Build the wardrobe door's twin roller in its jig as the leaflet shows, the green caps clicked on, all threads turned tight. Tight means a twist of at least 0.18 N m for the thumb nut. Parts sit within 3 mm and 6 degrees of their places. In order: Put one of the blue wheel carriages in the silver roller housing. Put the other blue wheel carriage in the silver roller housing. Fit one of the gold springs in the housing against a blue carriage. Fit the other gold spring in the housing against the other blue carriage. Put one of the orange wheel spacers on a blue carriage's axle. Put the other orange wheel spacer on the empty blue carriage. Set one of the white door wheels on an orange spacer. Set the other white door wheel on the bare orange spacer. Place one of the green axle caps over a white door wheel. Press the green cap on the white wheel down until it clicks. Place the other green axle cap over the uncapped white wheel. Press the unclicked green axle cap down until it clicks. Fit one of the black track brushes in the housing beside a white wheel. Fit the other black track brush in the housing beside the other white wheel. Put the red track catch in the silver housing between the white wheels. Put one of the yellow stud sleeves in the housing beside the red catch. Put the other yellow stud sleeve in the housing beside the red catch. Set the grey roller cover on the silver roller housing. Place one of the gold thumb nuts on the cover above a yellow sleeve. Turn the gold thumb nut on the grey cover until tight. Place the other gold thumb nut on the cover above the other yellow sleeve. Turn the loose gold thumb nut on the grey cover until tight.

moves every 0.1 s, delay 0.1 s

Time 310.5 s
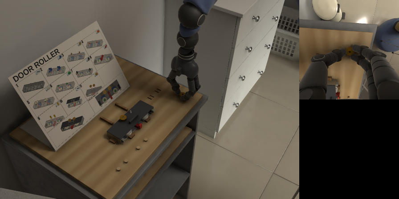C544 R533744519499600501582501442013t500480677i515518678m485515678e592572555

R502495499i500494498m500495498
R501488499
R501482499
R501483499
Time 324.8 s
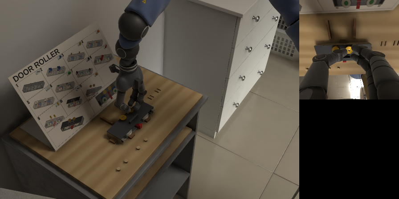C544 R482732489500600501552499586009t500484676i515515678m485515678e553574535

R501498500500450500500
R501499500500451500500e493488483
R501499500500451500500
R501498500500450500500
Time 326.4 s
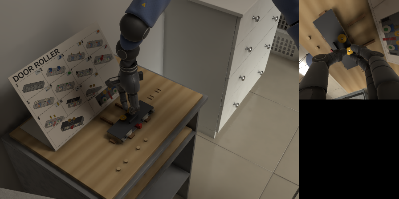C544 R482734489500600500481500598007t500483676i515512678m485512679e551570530

R501501499500551500500i500499499
R501501500500550500500i500498499m500497498e500518515
R502501500500551500500t500504499
R502500501500551500500
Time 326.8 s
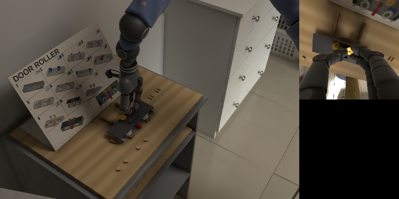C544 R482734489499600500552500586005t500485676i515513678m485512677e553576536

R502501500500551499500
R502501500500551499500
R502500500501551499500
R502500500501551500500t500505498i500497499m500496499
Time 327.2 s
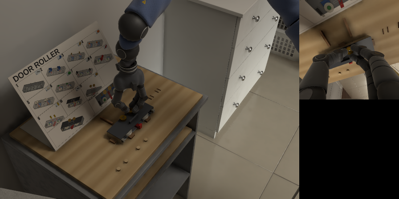C544 R482734489500600500596500528005t500485676i515513677m485512677e554583542

R502501500500551500500t500506498i500496499e499517511
R503501500500551500500t500506498m500495499
R503501500500550499500t500507497i500495498m500495498
R502501500500551499500i500495498m500494498
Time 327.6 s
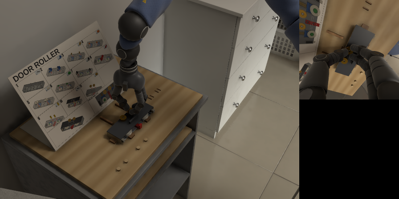C544 R482734489499600500590501456002t500487675i515512677m485511677e555589547

R502501500500551499500t500507498i500495498
R502501500500551500500
R502501499500551500500t500506498i500494497m500493497
R502501499500550499500
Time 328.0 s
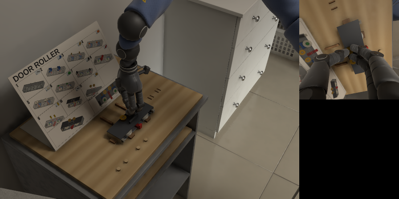C544 R482734489499600501537501407000t500489674i515512677m485511678e556595551

R502501499499550499500
R502501499499551500500
R502501499500551500500
R502501499500551500500
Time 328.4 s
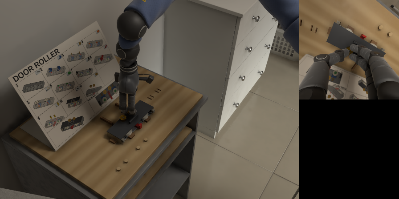C544 R482734489500600501465501406000t500489674i515512677m485511678e556601554

R502501499499551500500
R501501499499551500500e500512505
R501501499499551500500
R501501499500550500500
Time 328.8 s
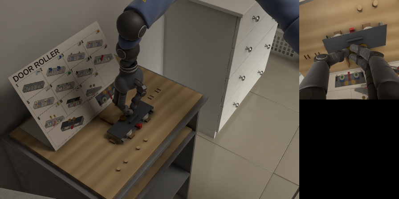C544 R482734489500600501411500454000t500489674i515511677m485511678e556605556

R501501499500550500500
R501501499499551500500
R501501500499542500500
R501501500500523501500
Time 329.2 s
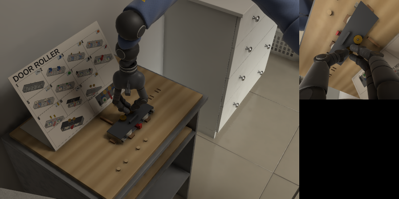C544 R482734489500600500402500521000t500489674i515511677m485511677e556609557

hold
hold
R501499500
R501497500t500504499i500496499m500495498
R501495500t500499501i500500499m500500499
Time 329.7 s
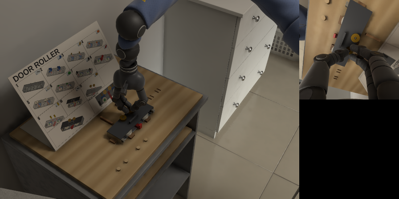C544 R482734489500600501404500527000t500489674i515511677m485511677e556609558

R501494499500497500500t500496502i500503501m500504501
R502495499500480500500t500495502i500504501m500505501
R502497500500462500500
R502498500500453500500
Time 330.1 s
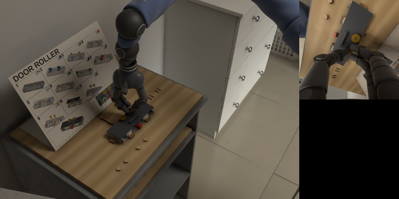C544 R482733489500600500400500507007t500485676i515514678m485514678e557607557

R501498500500451500500
R501499499500451501500
R501499499500451501500
R502499500500452500500e498489494
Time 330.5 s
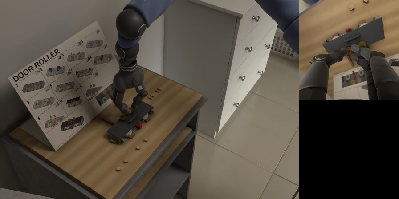C544 R482733489500600500421500439009t500484677i515514678m485515678e557603555

R501498500500452500500
R501498500500451500500
R501498499500451500500
R502498500500452501500
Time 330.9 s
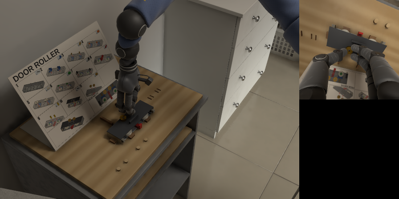C544 R482733489500600500481500402009t500483677i515514678m485515678e556598553

R502498500500452501500
R502498500501451500500
R501498499500451500500
R501499500500452500500
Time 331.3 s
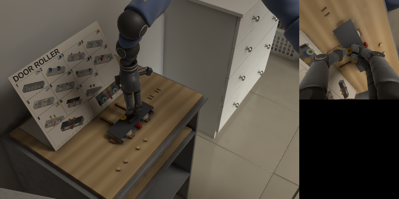C544 R482733489500600501551501414009t500483677i515515678m485515678e556593550

R501499500500451501500
R502499500500451501500e497487490
R502498500500451500500
R502498500500451500500
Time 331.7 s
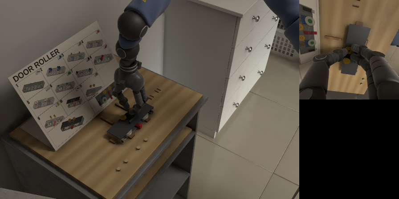C544 R482733489500600501595500469009t500483677i515515678m485515678e555586545

R501498499500452500500
R501498500500452501500
R501498500500451501500
R501498499500451500500
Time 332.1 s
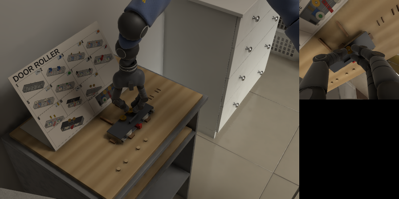C544 R482733489500600501592500540009t500483677i515515678m485515678e554580541

R501498499500451500500
R501498500500449500500e495487485
R502498500500449500500
R502498500500449500500
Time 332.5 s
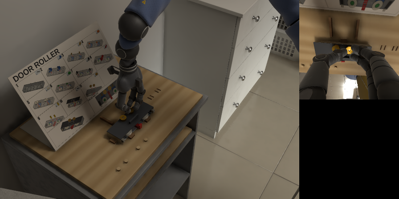C544 R482733489500600501540499591009t500483677i515515678m485515678e552574534

R501498500499449501500
R501499500499450501500
R502498500500449500500
R502498500501449500500e492487480
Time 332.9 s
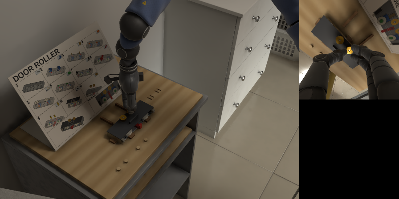C544 R482733489500600500467500594009t500483677i515515678m485515678e551568527

R501499500500455500500
R501503500500474500500
R501506500
hold
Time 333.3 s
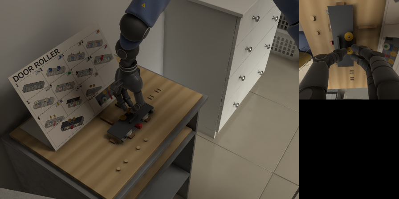C544 R482734489500600501424499565009t500484677i515515678m485515678e549565522

hold
hold
R501502501500522500500i500501500m500495500
R501502501500543500500
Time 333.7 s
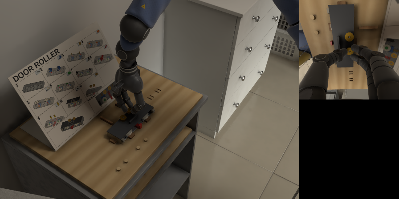C544 R482734489500600501426500568009t500484676i515515678m485515678e549566524

R501501500500551501500m500495500
R501501500500552501500t500502499i500499500m500499499
R501502500500552500500t500505498i500496499m500498498e500519517
R501501500500552500500
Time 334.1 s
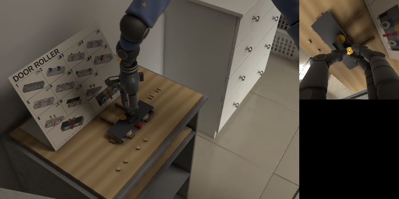C544 R482734489500600500491500600007t500484676i515515678m485512678e552572532

R501501500501552500500i500497499
R501501501501553500500m500498499
R501501501500553500500
R502501501500552500500
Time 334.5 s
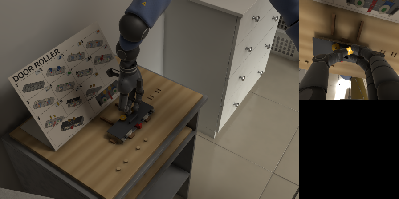C544 R482734489500600500562500579006t500485676i515514677m485512677e553579539

R502501501500550500500
R502501500501550499500
R502501501501550499500e497517510
R502501501500550499500
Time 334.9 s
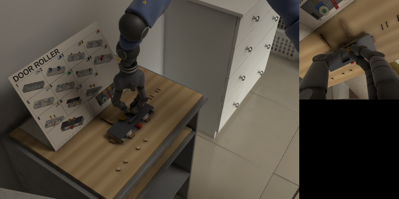C544 R481734489500600500599500517005t500485676i515514677m485511677e554585544

R503501500500550500500
R503501500500551500500
R503501500500550499500
R503501500500550499500m500498500
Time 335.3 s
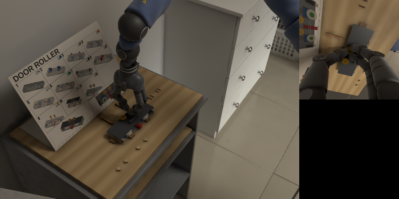C544 R481734489499600500585501447005t500485675i515514677m485511677e555591549

R503501500500550499500
R503501499500550499500
R503501499500550499500e498514506
R503501499500550500500
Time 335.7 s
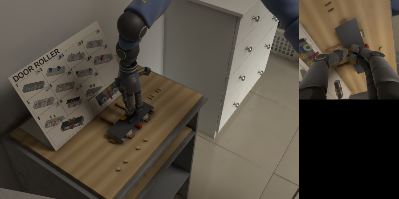C544 R481734489500600500529501404005t500485676i515513677m485511677e556597552

R503501499500550500500
R502501499499550499500
R502501499499550499500
R502501499500550500500
